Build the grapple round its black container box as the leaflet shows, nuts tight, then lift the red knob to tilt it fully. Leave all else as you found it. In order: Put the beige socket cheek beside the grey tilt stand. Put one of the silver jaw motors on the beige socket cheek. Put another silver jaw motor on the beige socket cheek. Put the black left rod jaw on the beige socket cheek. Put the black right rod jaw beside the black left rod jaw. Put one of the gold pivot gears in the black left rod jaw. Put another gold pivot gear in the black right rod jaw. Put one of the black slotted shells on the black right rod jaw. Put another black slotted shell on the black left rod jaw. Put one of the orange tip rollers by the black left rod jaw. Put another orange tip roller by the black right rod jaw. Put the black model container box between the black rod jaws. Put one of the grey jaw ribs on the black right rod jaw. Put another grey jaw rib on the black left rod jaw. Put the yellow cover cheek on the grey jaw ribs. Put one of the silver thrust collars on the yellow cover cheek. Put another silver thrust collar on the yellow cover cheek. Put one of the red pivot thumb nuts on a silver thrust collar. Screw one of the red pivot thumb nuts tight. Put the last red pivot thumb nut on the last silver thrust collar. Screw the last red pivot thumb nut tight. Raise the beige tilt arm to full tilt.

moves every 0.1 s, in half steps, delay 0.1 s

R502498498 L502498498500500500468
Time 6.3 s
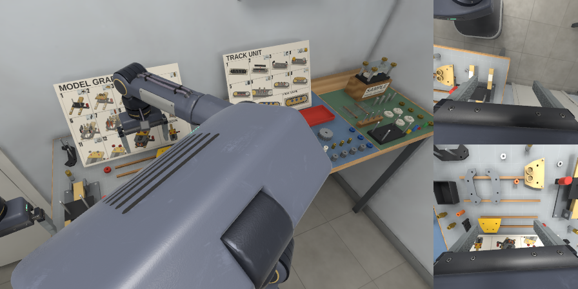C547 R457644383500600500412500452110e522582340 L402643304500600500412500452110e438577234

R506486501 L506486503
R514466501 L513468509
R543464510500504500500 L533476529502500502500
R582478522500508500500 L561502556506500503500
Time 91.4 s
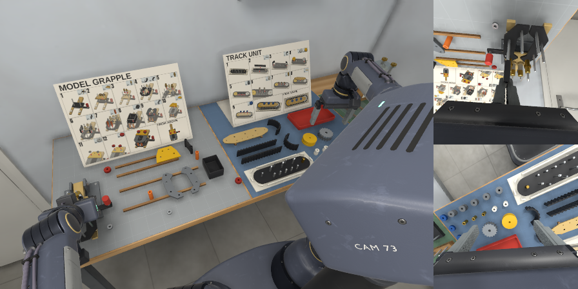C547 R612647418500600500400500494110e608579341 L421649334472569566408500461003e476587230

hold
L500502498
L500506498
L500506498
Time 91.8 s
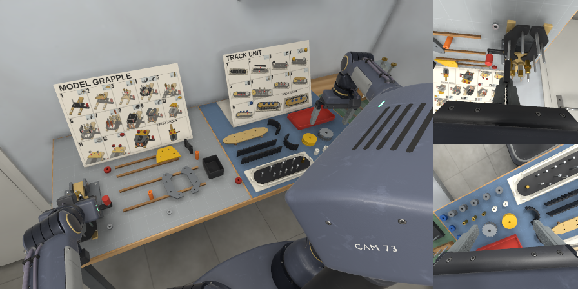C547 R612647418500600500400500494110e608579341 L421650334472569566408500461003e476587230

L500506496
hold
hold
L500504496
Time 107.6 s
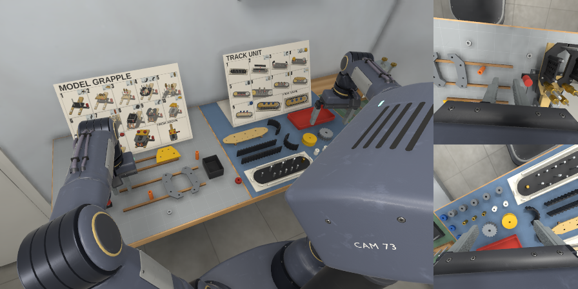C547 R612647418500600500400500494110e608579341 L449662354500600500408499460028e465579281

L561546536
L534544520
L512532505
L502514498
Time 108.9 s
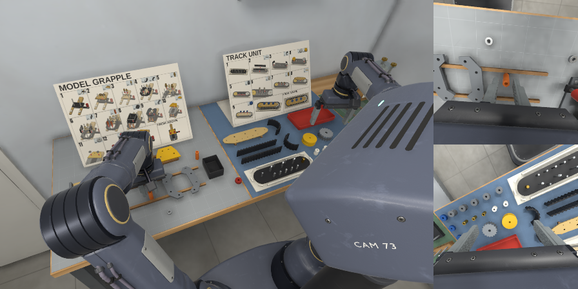C547 R612647418500600500400500494110e608579341 L458677359500600500408500460028e464581291

hold
hold
hold
hold
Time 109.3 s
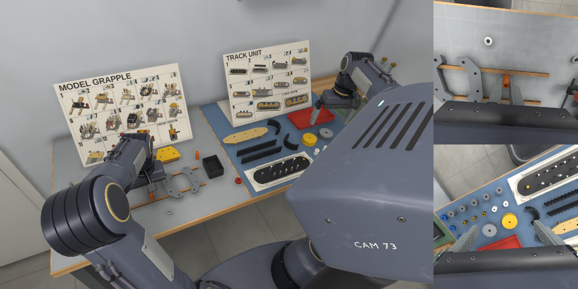C547 R612647418500600500400500494110e608579341 L458678359500600500408500460013e464581291

L498496498
L496476496
L493452489500498500500
L473434471502486500500
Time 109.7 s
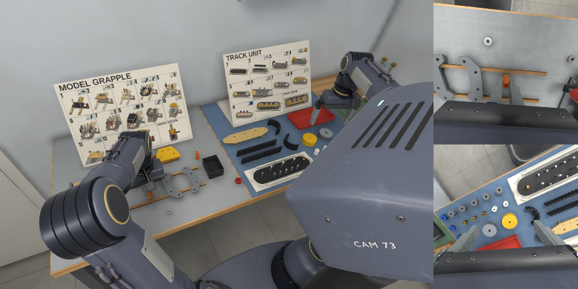C547 R612647418500600500400500494110e608579341 L457672358500600500409500460013e464580288

L451428451500474500500
L436432435500466500500
L429438429500462500500
L425438424498460500500
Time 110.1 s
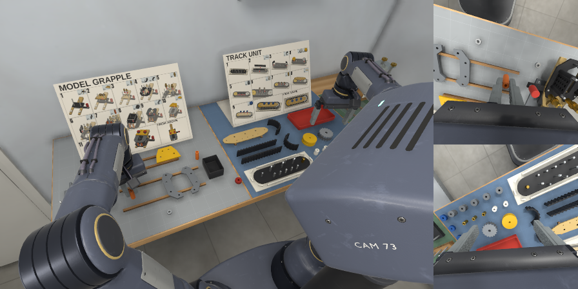C547 R612647418500600500400500494110e608579341 L444657345500600501421500439013e467578273

L425440424498460500500
L421446422500458500500
L421456422500458500500
L421476422498454500500
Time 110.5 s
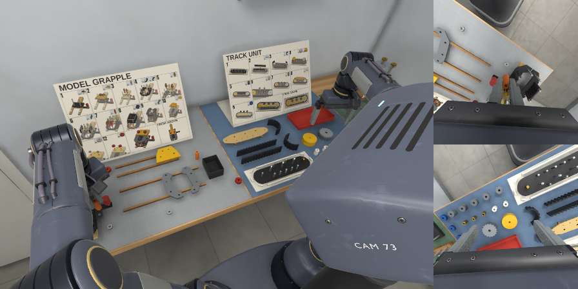C547 R612647418500600500400500494110e608579341 L427646329500600501444501417013e469577263

L425498424498456502500
L449522449500472502500
L475534473
L491526489
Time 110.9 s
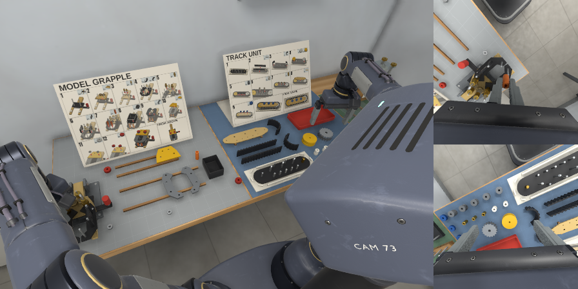C547 R612647418500600500400500494110e608579341 L415649317500600500464500407013e470577262

hold
hold
hold
L500502500
L498506500
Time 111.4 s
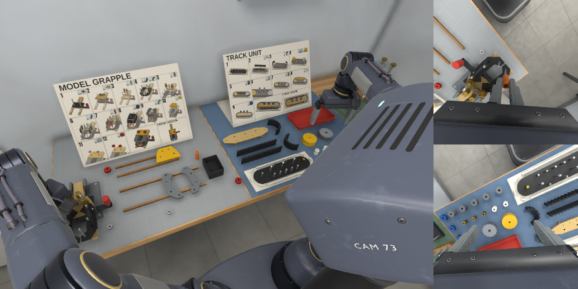C547 R612647418500600500400500494110e608579341 L415651317500600500463500407013e470577263

L500510500
L500512500
L500508498
hold
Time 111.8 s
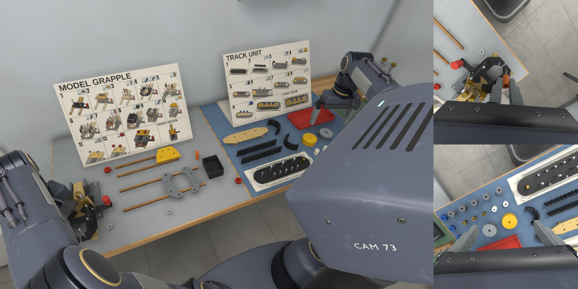C547 R612647418500600500400500494110e608579341 L415652317500600500463500407013e469577263

hold
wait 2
L498502496
hold
L500502498
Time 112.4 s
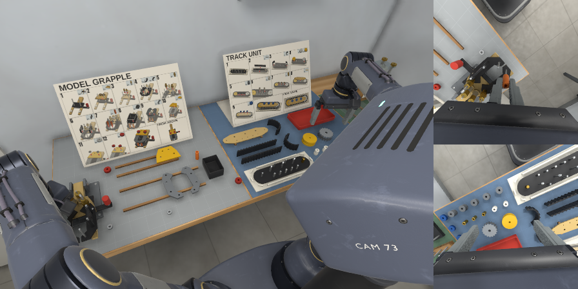C547 R612647418500600500400500494110e608579341 L414652317500600500463500407013e469577263

L502502498
L502502500
hold
L500502502
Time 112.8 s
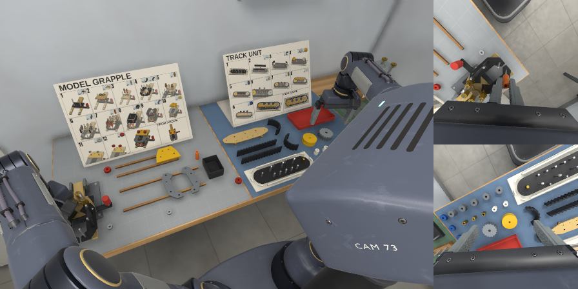C547 R612647418500600500400500494110e608579341 L415653317500600500463500407013e469577263

L498498500
hold
L498500498
L498500498
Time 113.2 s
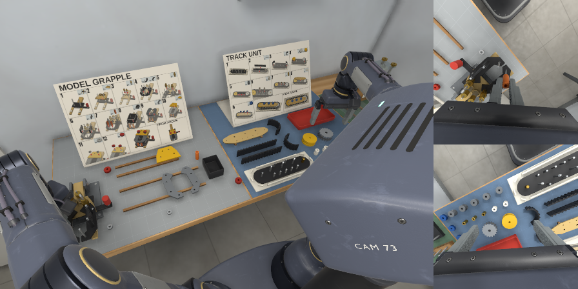C547 R612647418500600500400500494110e608579341 L414653317500600500463500407013e469577264

L500498496
hold
L502500498
L502502498
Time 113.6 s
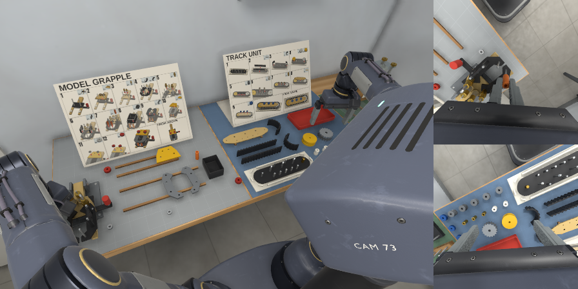C547 R612647418500600500400500494110e608579341 L414653317500600500463500407013e469577263

hold
L500500500
L500500500
hold
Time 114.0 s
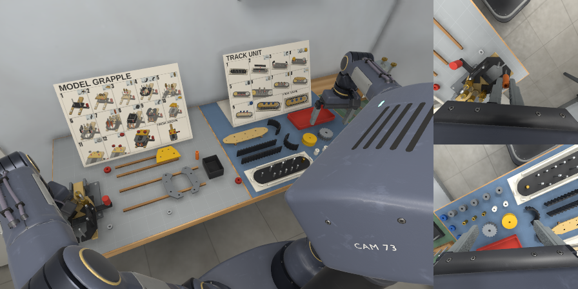C547 R612647418500600500400500494110e608579341 L414653317500600500463500407013e469577263

hold
L500516498
L500532498
L500542500
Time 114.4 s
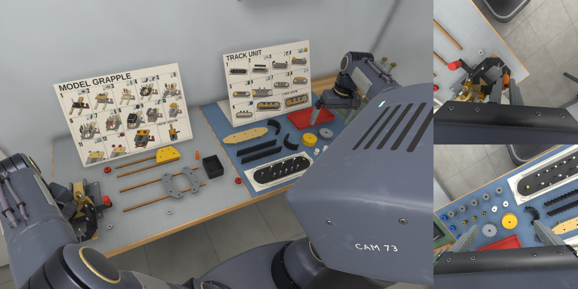C547 R612647418500600500400500494110e608579341 L414657317500600500463500407013e469577264

L500542500
L500534498
L500524498
L500512500
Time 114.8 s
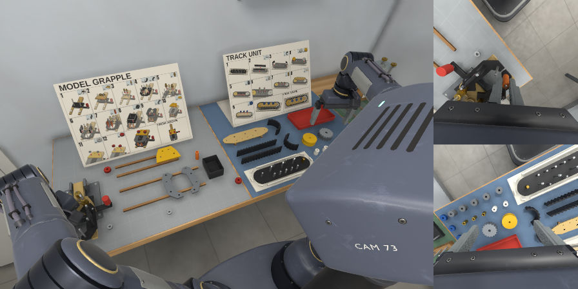C547 R612647418500600500400500494110e608579341 L414664317500600500463500407013e467578266

hold
hold
L500502500500500500510
L500502498500500500507
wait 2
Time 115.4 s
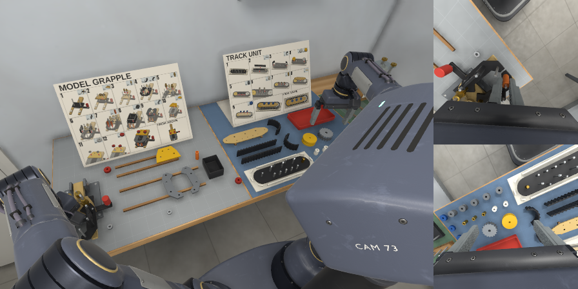C547 R612647418500600500400500494110e608579341 L414664317500600500463500407022e467578266

L500496498
L500474498
L502450500500500500508
L508430505
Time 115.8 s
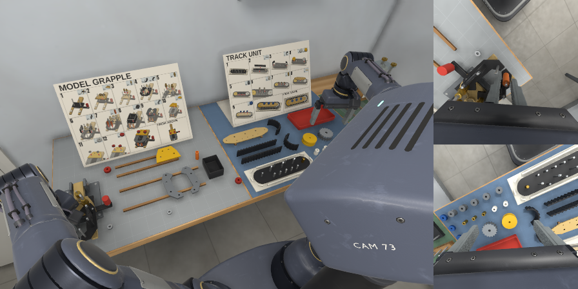C547 R612647418500600500400500494110e608579341 L414659317500600500463500407020e468577265

L517428516500502500500
L542454542500512500500
L566488567500520500500
L576510580500524500500
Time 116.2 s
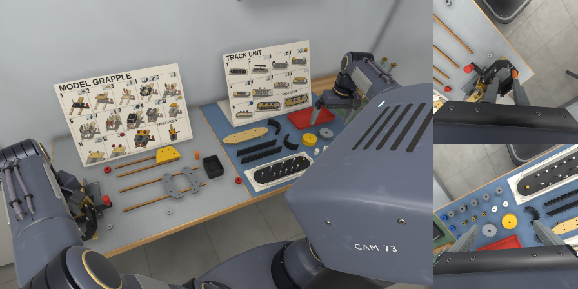C547 R612647418500600500400500494110e608579341 L425650329499600500454500411028e469577264

L576516582500522500500
L580518584500522498500
L580518582500522498500
L580518584500522500500
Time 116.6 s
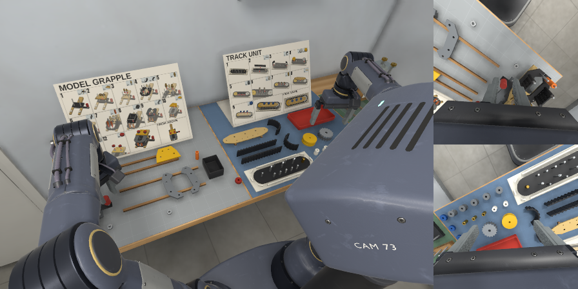C547 R612647418500600500400500494110e608579341 L440653345500600499441500419028e466578273

L578518584502522500500
L576516582502522498500
L578516582502524498500
L578518582500522500500
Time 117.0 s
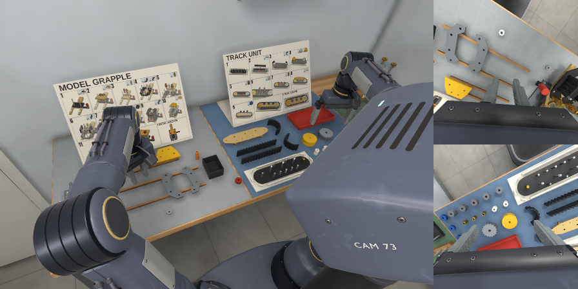C547 R612647418500600500400500494110e608579340 L458657364500600500428500431028e466579289

L578518582500522500500
L578518582502522500500
L576516582502522500500
L578516582502522500500
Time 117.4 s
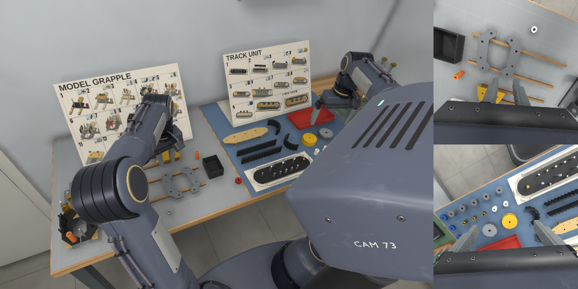C547 R612647418500600500400500494110e608579340 L475661383499600499417499444028e470584307

L578518584502522498500
L574520580500522498500
L567524571500522500500
L546534547502514500500
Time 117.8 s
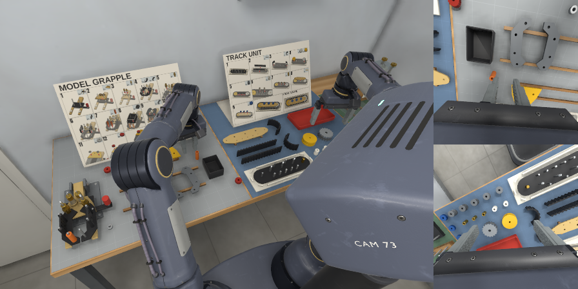C547 R612647418500600500400500494110e608579340 L491666401500600499409499459028e477593325

L520536520
L504524504
hold
hold
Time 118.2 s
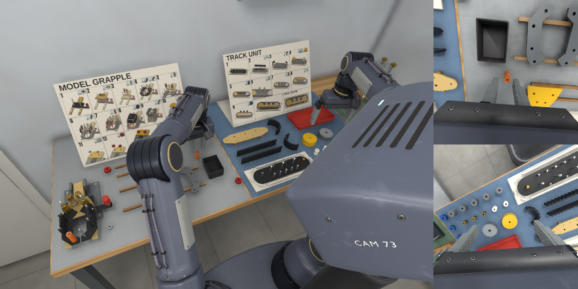C547 R612647418500600500400500494110e608579340 L494672404500600500408500460028e479596329

hold
hold
hold
L496498498
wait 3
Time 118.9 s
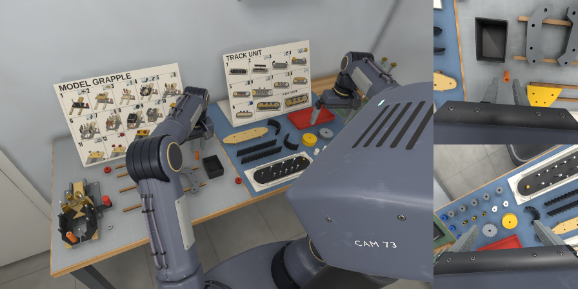C547 R612647418500600500400500494110e608579340 L494672404500600500408500460028e479596328

L498512496
L496524496e489508505
L496528496
L498524496500502500472
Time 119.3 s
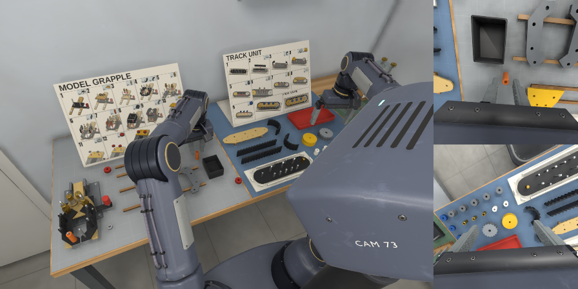C547 R612647418500600500400500494110e608579340 L493676403500600500408500460028e477597329

hold
L500502498
hold
hold
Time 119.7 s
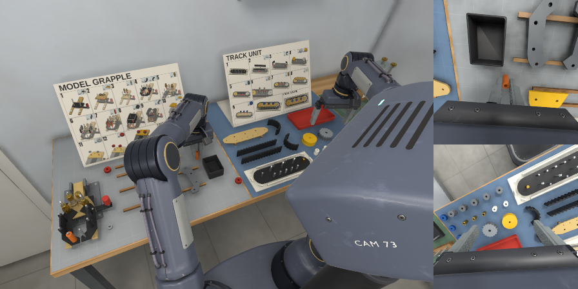C547 R612647418500600500400500494110e608579340 L493678403500600500408500461013e477597330

hold
L498496496
L495476493
L487456485500496500500
L468450461500486500500
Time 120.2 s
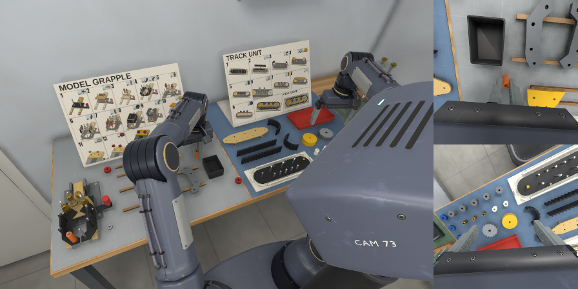C547 R612647418500600500400500494110e608579340 L492673402500600500408500460013e477595327

L444458434500476500500
L432462421500470500500
L428468414500470500500
L426470412498470500500
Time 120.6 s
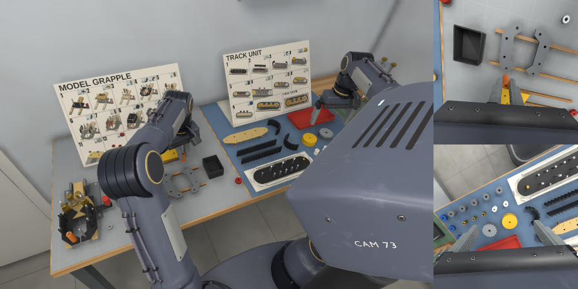C547 R612647418500600500400500494110e608579340 L478665386500600501419500442013e471585310

L424470412498470500500
L428470414500470500500
L428470414500470500500
L426470414498470500500
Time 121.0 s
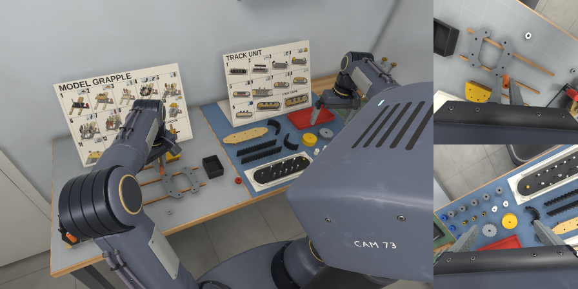C547 R612647418500600500400500494110e608579341 L462658367500600501434500425013e467580291

L424470412498468500500
L426470412500468500500
L428470414500470500500
L426470412498470500500
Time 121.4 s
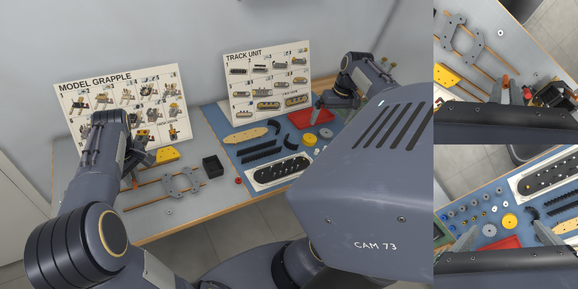C547 R612647418500600500400500494110e608579341 L446652349500600501454501411013e467577274

L426470412498470500500
L428470414500470502500
L428472416500470502500
L432484419500470500500
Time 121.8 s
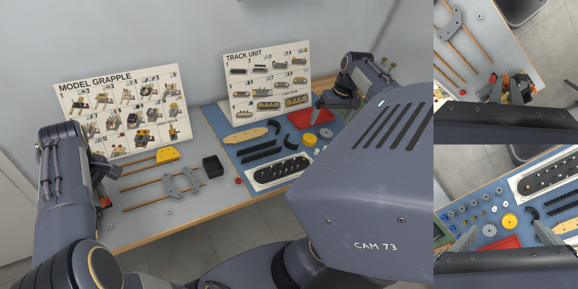C547 R612647418500600500400500494110e608579341 L428645328500600501478501402013e470577263

L441500430498474500500
L462520454498484500500
L486534480
L497526494
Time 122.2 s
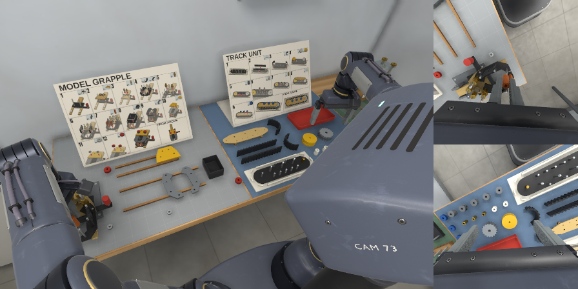C547 R612647418500600500400500494110e608579341 L421649320501600500488500401013e471577261

hold
hold
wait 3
L502500500
hold
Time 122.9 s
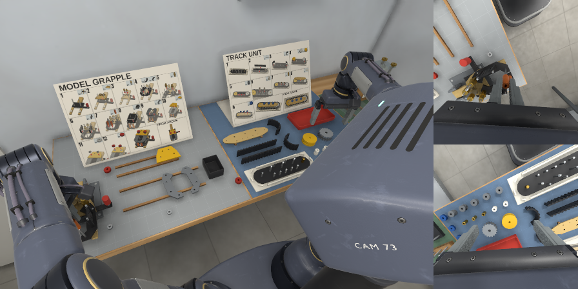C547 R612647418500600500400500494110e608579341 L421650320500600500488500401013e471577261

hold
L502498498
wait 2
L500502498
L500506498
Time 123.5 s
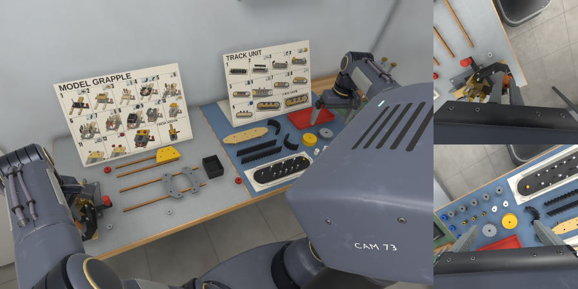C547 R612647418500600500400500494110e608579341 L421651320500600500488500401013e471577261

L500510498
L500512498
L500508498
hold
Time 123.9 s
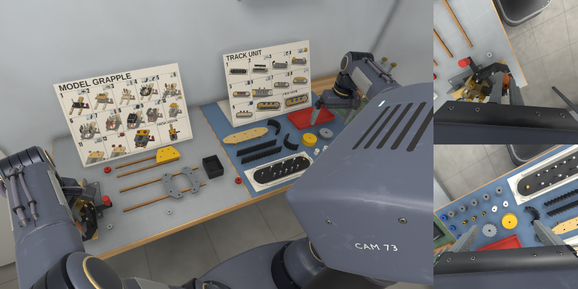C547 R612647418500600500400500494110e608579341 L421652320500600499488499401013e470577261

hold
L502502498502500500500
L502502496
hold
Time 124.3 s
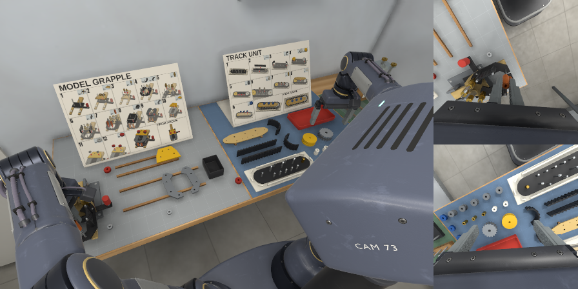C547 R612647418500600500400500494110e608579341 L421652319499600500488500401013e471577261

L504500498
L502498500
L502498500
L500498500
L498498502
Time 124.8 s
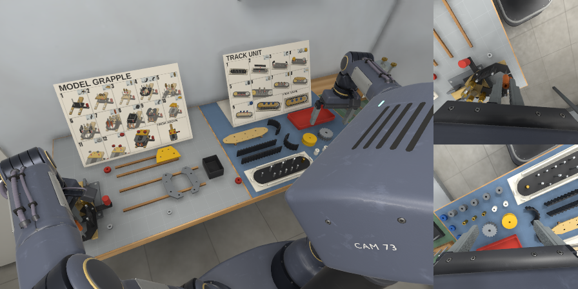C547 R612647418500600500400500494110e608579341 L422652320500600500488500401013e471577261

L498500500
L498500500
L498500498
L498500496
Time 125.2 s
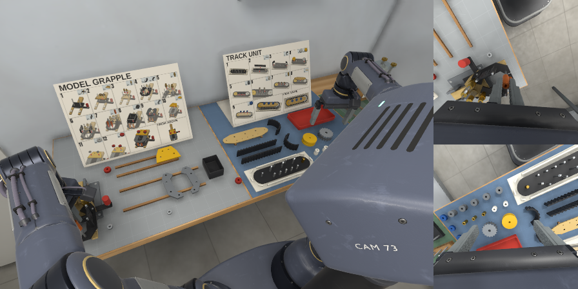C547 R612647418500600500400500494110e608579341 L421652320500600500488500401013e470577261

L500498496
L502498496
L504500498
L502502498
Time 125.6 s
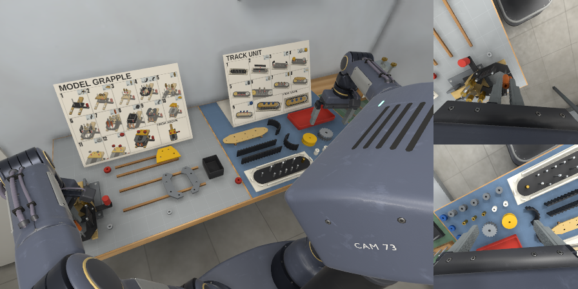C547 R612647418500600500400500494110e608579341 L421652319500600500488500401013e471577261

L500502500
hold
hold
hold
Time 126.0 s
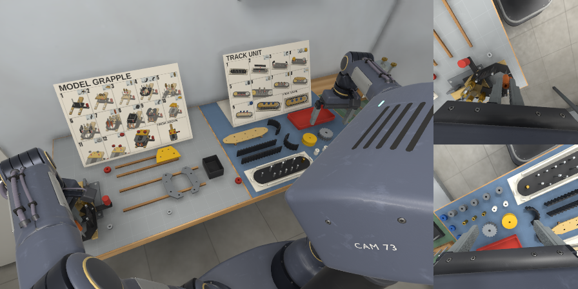C547 R612647418500600500400500494110e608579341 L421653320500600500488500401013e470577261

L502516498
L502532498
L500540498
L500540498
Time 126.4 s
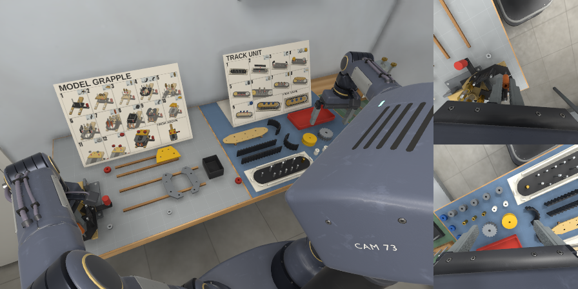C547 R612647418500600500400500494110e608579341 L421660320500600500488500401013e470577262

L500532498
L500520498
L502510498
L500502498
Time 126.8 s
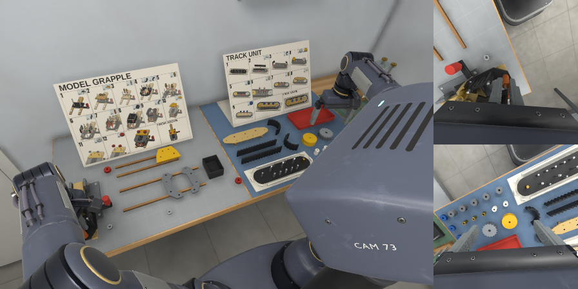C547 R612647418500600500400500494110e608579341 L421664320500600500488500401013e469577264

hold
hold
L500502498500500500510
L500502498500500500507
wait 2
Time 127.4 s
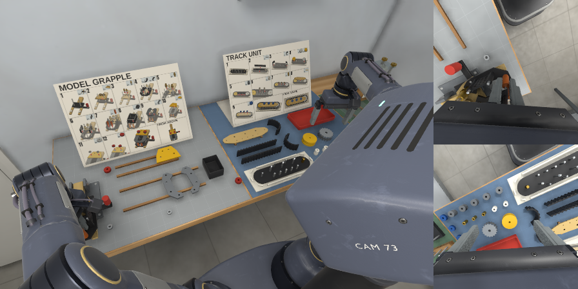C547 R612647418500600500400500494110e608579341 L421664320500600500488500401020e469577264

hold
hold
L500484498
L500460498
L511442509500498500497
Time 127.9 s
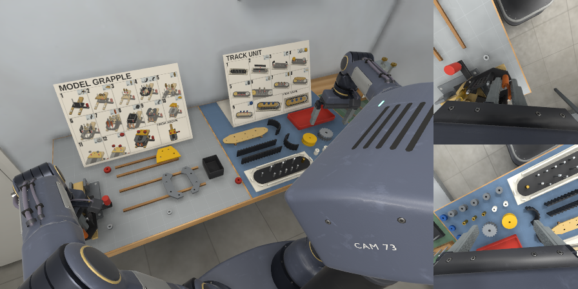C547 R612647418500600500400500494110e608579341 L421660320500600500488500401020e470577263

L530436525500496500500
L552454545500492500500
L574486568500486500500
L585512577500484500500
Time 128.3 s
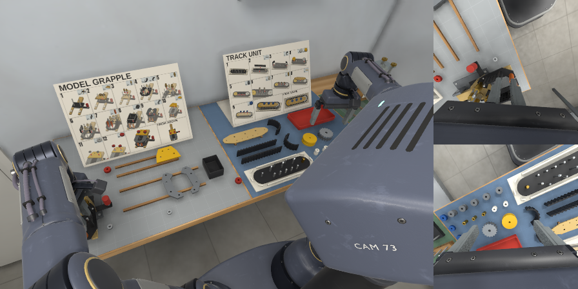C547 R612647418500600500400500494110e608579341 L432651330500600500495500400017e470577263

L589518579500484500500
L590518581500484498500
L590516581502484498500
L592516582502484500500
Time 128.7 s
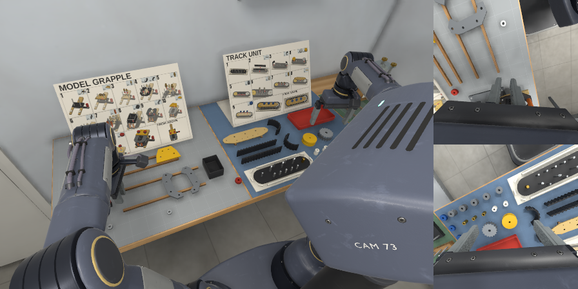C547 R612647418500600500400500494110e608579341 L449655345500600499506499400017e468577274

L590516581500484500500
L588518581500484498500
L590518581502484498500
L587516579502484500500
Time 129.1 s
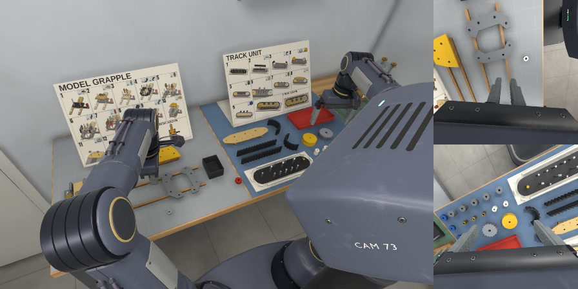C547 R612647418500600500400500494110e608579341 L469659364500600499518499402017e469579291

L590516581502484500500
L590518583502484500500
L588516581502484500500
L587518579502484500500
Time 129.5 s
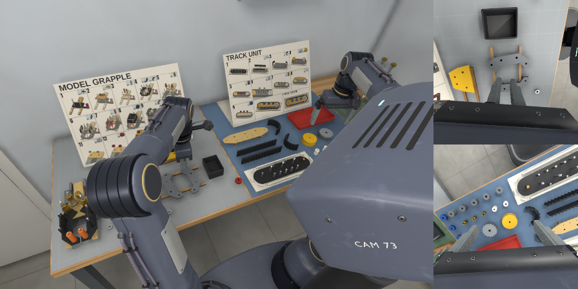C547 R612647418500600500400500494110e608579340 L489663383499600500530500405017e478583311

L583520577502484498500
L566526561500488498500
L537538536500494500500
L513534513
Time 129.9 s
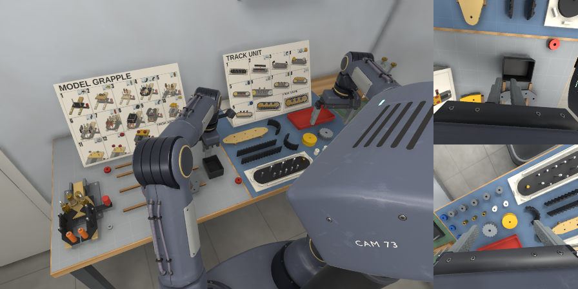C547 R612647419500600500400500494110e608579340 L505669397500600499539499408017e487591325

L502516502
hold
hold
hold
hold
